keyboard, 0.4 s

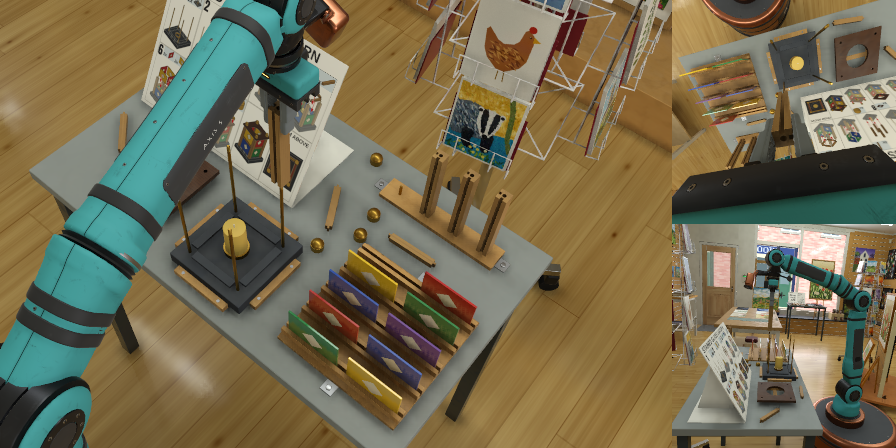R -48 812 731, 0 100 0, -77 0 64, 21. Camera 1172, 3 83 56, 100 -4 0

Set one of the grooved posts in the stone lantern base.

> f7 x21
